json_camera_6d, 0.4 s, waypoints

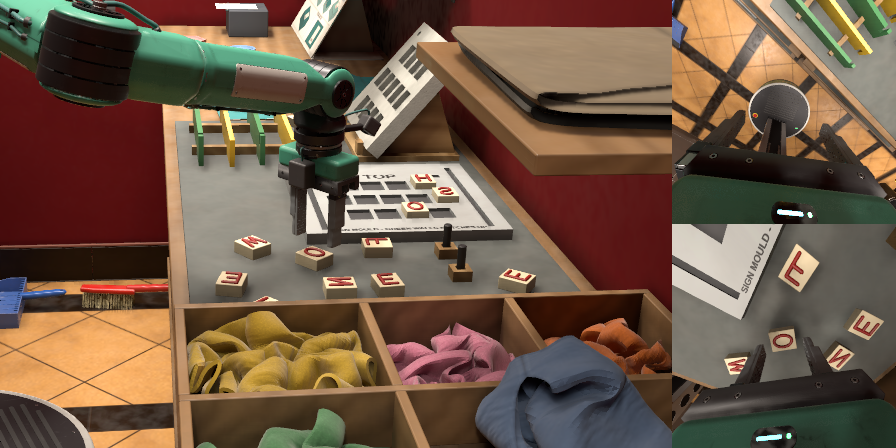R -28 11 1548, -3 93 37, 76 26 -60, 56. L -431 -397 1927, -4 93 36, 64 31 -71, 110. Base. Camera 636, 4 -93 -37
{"right": {"position": [-0.028, 0.011, 1.548], "rotation": [0.650, -0.259, 0.714, 0.759, 0.261, -0.597], "gripper": 0.056}, "left": {"position": [-0.431, -0.397, 1.927], "rotation": [0.770, -0.200, 0.606, 0.637, 0.305, -0.708], "gripper": 0.110}, "base": [0.000, 0.000, 0.000]}

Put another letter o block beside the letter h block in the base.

{"right": {"position": [-0.031, 0.033, 1.558], "rotation": [0.647, -0.258, 0.717, 0.762, 0.261, -0.593], "gripper": 0.056}, "left": {"position": [-0.430, -0.397, 1.927], "rotation": [0.770, -0.200, 0.606, 0.636, 0.305, -0.709], "gripper": 0.110}, "base": [0.000, 0.000, 0.000]}
